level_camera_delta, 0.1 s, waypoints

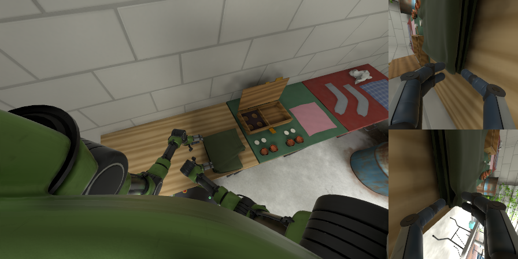R 105 938 200, 77 57 27, 54 -82 19, 29, tips 0 -24 145, 12 23 146, -12 23 146. L 41 936 395, 78 58 24, -55 82 -17, 30, tips 0 24 146, 12 -23 146, -12 -23 146. Base. Camera 1004, 0 89 46, 100 0 0

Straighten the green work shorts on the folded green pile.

R479490487500492500501t500499500i500500500m500501500 L472491506500507499499t500500500i500499500m500499500 B500500500
